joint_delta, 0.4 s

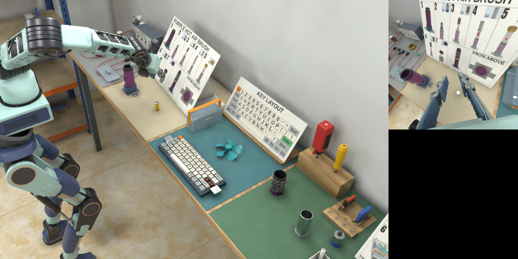R joints 82 55 69 116 -35 23 140, 546 -106 953, 51 39 -77, 62 -79 1, 32. Torso joints 367. Base. Camera -103 -1329 1838, 43 63 -65, 83 -56 0

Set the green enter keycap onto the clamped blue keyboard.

R382555516469487517468500 B500500500
